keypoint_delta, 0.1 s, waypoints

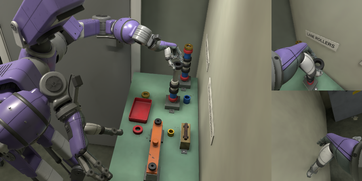R -55 594 460, 85 52 -5, -21 25 -95, 96, tips 15 -12 123, 21 106 124, 4 106 125, -13 107 122. L 194 791 1119, 45 79 -42, -67 -1 -74, 28, tips 15 -17 124, 15 -75 126, 6 -45 64, -10 -42 56. Base. Camera 1852, 0 65 76, 100 0 0

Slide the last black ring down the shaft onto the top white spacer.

R499500501501499499501498499 L500506532510500511490500489t501488498i501512498m500500500r500500501 B500500500
